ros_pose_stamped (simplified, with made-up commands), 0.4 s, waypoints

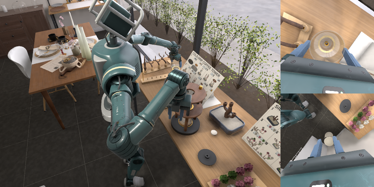R 269 -369 432, 0 0 -100, 93 -37 0, 36. L 536 572 93, 22 13 -97, 48 -88 -1, 107. Base. Camera 97 -899 1053, 4 75 -66, 99 -11 -7
right_pose: {position: {x: 0.2690, y: -0.3687, z: 0.4316}, orientation: {x: 0.827, y: 0.562, z: 0.002, w: 0.001}}
right_gripper: {position: 0.0359}
left_pose: {position: {x: 0.5358, y: 0.5720, z: 0.0926}, orientation: {x: -0.961, y: -0.246, z: -0.123, w: 0.037}}
left_gripper: {position: 0.1066}
base: {forward: 0.0000, left: 0.0000, turn_left: 0.000}

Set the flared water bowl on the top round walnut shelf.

right_pose: {position: {x: 0.2690, y: -0.3681, z: 0.4315}, orientation: {x: 0.827, y: 0.562, z: 0.001, w: 0.001}}
right_gripper: {position: 0.0368}
left_pose: {position: {x: 0.5364, y: 0.5722, z: 0.0941}, orientation: {x: -0.961, y: -0.246, z: -0.123, w: 0.036}}
left_gripper: {position: 0.0969}
base: {forward: 0.0000, left: -0.0001, turn_left: 0.000}
